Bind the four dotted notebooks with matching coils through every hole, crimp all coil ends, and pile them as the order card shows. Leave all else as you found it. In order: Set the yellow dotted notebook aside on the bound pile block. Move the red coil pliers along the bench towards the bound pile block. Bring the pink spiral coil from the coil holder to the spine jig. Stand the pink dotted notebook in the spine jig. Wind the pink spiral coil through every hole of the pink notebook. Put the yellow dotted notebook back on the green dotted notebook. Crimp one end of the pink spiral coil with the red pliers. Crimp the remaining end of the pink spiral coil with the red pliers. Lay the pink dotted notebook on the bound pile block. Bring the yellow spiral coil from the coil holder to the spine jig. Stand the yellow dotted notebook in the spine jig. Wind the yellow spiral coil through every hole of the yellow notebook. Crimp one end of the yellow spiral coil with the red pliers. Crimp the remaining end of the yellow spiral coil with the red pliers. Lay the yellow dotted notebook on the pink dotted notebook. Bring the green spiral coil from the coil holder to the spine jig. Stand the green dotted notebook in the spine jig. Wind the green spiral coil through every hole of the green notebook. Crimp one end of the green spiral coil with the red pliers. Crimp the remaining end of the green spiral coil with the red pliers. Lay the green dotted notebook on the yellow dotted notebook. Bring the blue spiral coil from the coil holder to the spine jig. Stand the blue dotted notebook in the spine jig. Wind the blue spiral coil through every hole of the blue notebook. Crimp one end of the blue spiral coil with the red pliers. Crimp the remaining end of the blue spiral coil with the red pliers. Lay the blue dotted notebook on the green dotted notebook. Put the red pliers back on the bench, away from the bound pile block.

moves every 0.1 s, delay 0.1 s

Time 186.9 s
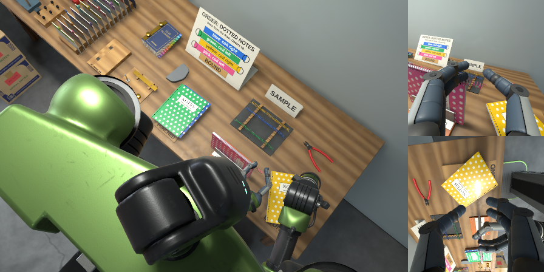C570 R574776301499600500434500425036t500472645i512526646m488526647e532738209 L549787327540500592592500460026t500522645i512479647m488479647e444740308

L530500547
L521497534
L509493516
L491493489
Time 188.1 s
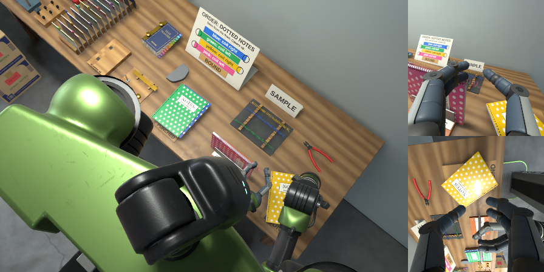C570 R574776301499600500434500425036t500472645i512526646m488526647e532738209 L549787327540500592592500460026t500522645i512479647m488479647e443740308

L530500547
L521497535
L509493516
L492493489
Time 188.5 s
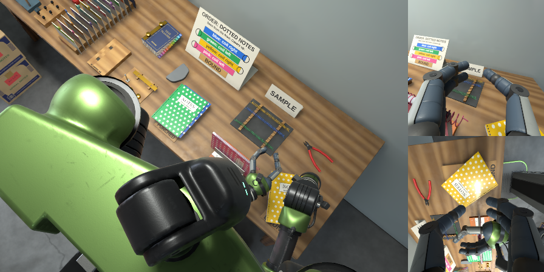C570 R574776301499600500434500425036t500472645i512526646m488526647e532738209 L557787341540501592592500460026t500522645i512479647m488479647e446740305

L478494467
L468499453
L467501451
L476502465
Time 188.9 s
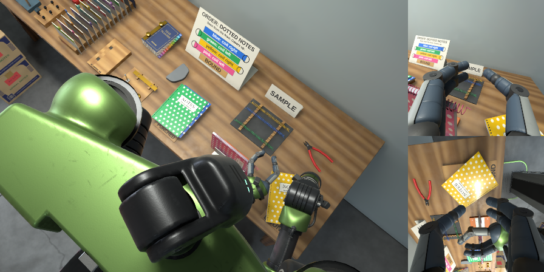C570 R574776302499600500434500425036t500472645i512526646m488526647e532738209 L551785331540500591591500460026t500522645i512479647m488479647e442739309

hold
L496500495
L499500499
hold
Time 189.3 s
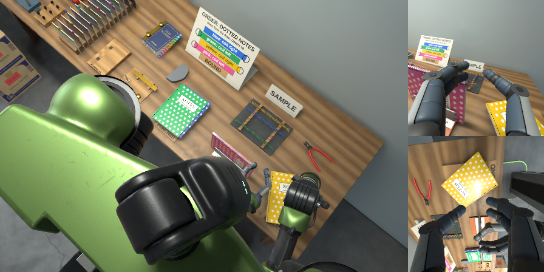C570 R574776301499600500434500425036t500472645i512526646m488526647e532738209 L547786324540500592592500460026t500522645i512479647m488479647e442739311

hold
hold
hold
hold
